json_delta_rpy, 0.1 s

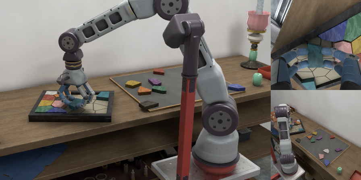R 635 426 42, 0 -1 -100, 80 60 -1, 30, tips 19 -25 130, 18 21 130, -18 27 130, -18 -27 130. Camera -587 785 620, 83 -41 -38, -44 -90 1

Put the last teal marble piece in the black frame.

{"arm": {"grip": 0.12, "thumb": {"thumb_x": 0.1, "thumb_y": 0.5, "thumb_z": -0.9}}}
